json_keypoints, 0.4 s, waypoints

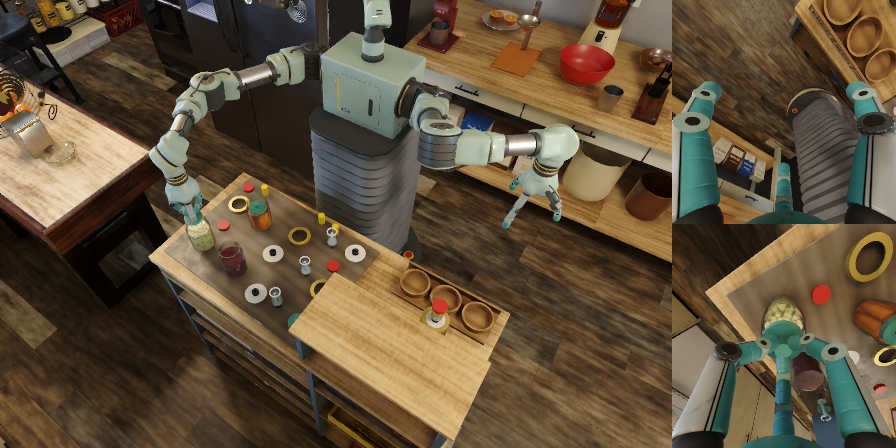R 640 -247 168, 0 0 -100, -52 86 0, 13, tips 0 -15 146, 12 7 146, -14 7 146. L 163 587 281, 0 0 -100, 96 -27 0, 142, tips 0 82 147, 71 -41 147, -71 -41 147. Base. Camera 1094 626 1221, -50 -36 -79, -57 82 -1
{"right": {"points": [639.6, -246.2, 288.4, 648.3, -260.8, 168.5, 631.0, -232.2, 168.4], "thumb": [0.0, -15.1, 145.7], "index": [11.9, 6.6, 146.4], "middle": [-13.6, 7.0, 146.3]}, "left": {"points": [163.2, 587.0, 400.6, 241.4, 565.2, 280.6, 85.2, 608.6, 280.5], "thumb": [0.0, 82.0, 146.6], "index": [71.1, -41.0, 146.5], "middle": [-71.1, -41.0, 146.5]}, "base": [0.0, 0.0, 0.000]}

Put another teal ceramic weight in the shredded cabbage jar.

{"right": {"points": [638.9, -246.9, 277.6, 644.2, -255.8, 157.7, 633.8, -238.6, 157.6], "thumb": [0.0, -3.9, 140.3], "index": [-5.4, -2.9, 135.9], "middle": [3.6, -1.2, 136.6]}, "left": {"points": [163.1, 587.1, 400.6, 241.2, 565.2, 280.6, 85.0, 608.7, 280.5]}, "base": [0.1, 0.2, 0.000]}
